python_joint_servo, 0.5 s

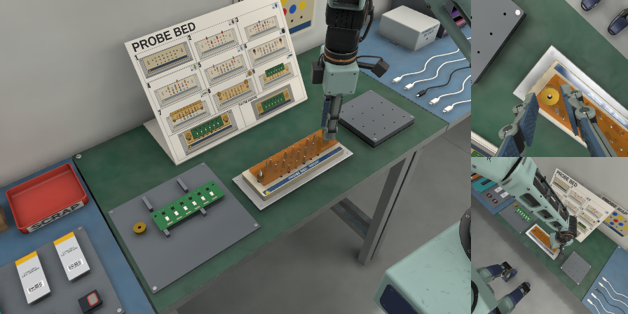R joints -20 47 -39 113 49 38 71, 469 -88 84, 0 0 -100, -85 52 0, 35. Torso joints 426. Base. Camera -8 411 690, 61 -32 -72, -51 -86 -5
arm.servo_j([-0.355, 0.823, -0.687, 1.973, 0.852, 0.661, 1.231])
arm.gripper.move(0.035)
torso.move(0.426)
base.move(0.000, 0.000, 0.000)

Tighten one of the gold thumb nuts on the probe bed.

arm.servo_j([-0.170, 0.736, -0.446, 1.971, 0.561, 0.560, 0.347])
